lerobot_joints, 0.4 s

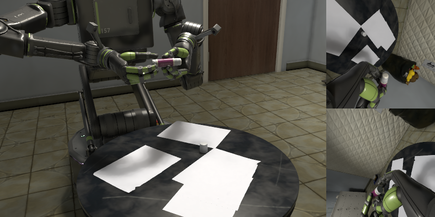R joints 81 38 -109 129 163 58 31, 456 29 676, 35 93 6, 86 -30 -41, 46, tips 15 16 125, 23 77 126, 7 77 125, -10 41 66, -21 39 60. L joints 12 12 -8 132 42 -77 148, 468 67 674, 56 -81 19, -33 -1 94, 15, tips 14 -30 124, 23 -61 125, 5 -60 125, -10 -43 56, -22 -42 51. Torso joints 61. Camera 1306 -210 869, -89 28 -35, 31 95 -5
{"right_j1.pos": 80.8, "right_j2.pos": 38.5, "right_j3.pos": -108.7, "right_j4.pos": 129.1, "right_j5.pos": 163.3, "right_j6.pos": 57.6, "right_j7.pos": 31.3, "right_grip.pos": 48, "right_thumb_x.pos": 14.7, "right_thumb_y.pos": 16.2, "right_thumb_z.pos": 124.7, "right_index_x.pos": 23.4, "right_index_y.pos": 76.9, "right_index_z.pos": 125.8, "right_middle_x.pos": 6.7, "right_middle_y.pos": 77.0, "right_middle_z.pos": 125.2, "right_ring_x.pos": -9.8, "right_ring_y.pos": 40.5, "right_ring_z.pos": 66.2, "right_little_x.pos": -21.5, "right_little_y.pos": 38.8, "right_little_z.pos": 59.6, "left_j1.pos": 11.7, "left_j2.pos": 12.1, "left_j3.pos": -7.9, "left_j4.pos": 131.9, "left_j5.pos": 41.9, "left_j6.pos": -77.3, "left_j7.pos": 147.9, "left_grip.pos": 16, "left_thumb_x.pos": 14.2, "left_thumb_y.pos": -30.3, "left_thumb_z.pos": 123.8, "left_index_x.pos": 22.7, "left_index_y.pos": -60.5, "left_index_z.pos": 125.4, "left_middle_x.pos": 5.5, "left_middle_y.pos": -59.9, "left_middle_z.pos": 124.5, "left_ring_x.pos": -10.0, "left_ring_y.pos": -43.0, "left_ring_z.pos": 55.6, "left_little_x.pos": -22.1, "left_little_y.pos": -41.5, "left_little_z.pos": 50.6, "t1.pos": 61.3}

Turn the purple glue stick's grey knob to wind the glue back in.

{"right_j1.pos": 109.8, "right_j2.pos": 24.7, "right_j3.pos": -137.4, "right_j4.pos": 129.7, "right_j5.pos": 163.8, "right_j6.pos": 60.8, "right_j7.pos": 66.8, "right_grip.pos": 47, "right_thumb_x.pos": 14.8, "right_thumb_y.pos": 16.3, "right_thumb_z.pos": 124.7, "right_index_x.pos": 23.4, "right_index_y.pos": 76.9, "right_index_z.pos": 125.8, "right_middle_x.pos": 6.7, "right_middle_y.pos": 77.0, "right_middle_z.pos": 125.2, "right_ring_x.pos": -9.8, "right_ring_y.pos": 40.6, "right_ring_z.pos": 66.2, "right_little_x.pos": -21.3, "right_little_y.pos": 38.7, "right_little_z.pos": 59.7, "left_j1.pos": 12.0, "left_j2.pos": 12.1, "left_j3.pos": -7.9, "left_j4.pos": 132.0, "left_j5.pos": 41.9, "left_j6.pos": -77.6, "left_j7.pos": 148.1, "left_grip.pos": 0, "left_thumb_x.pos": 18.3, "left_thumb_y.pos": -64.1, "left_thumb_z.pos": 108.1, "left_index_x.pos": 19.8, "left_index_y.pos": -39.4, "left_index_z.pos": 116.3, "left_middle_x.pos": 5.7, "left_middle_y.pos": -47.5, "left_middle_z.pos": 119.2, "left_ring_x.pos": -10.3, "left_ring_y.pos": -42.3, "left_ring_z.pos": 55.9, "left_little_x.pos": -21.4, "left_little_y.pos": -41.5, "left_little_z.pos": 51.4, "t1.pos": 59.9}
